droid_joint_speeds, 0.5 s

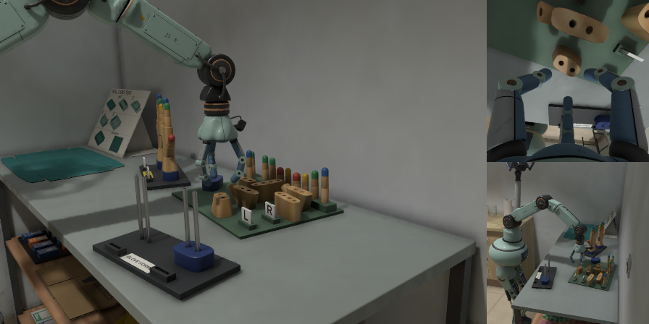R joints 15 48 72 1 57 90, 588 -165 104, -2 0 -100, -28 -96 1, 58, tips 0 -37 147, 32 18 146, -32 18 146. Torso joints 313. Base. Camera 18 -1014 372, 59 78 -22, 79 -61 -3

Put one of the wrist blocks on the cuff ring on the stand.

[-0.06, 0.08, -0.04, 0.00, -0.06, 0.19, 0.59, 0.000, 0.000, 0.000, 0.000, 0.000, 0.000, 0.000, 0.000, 0.000, 0.000, 0.000, 0.000, 0.000]
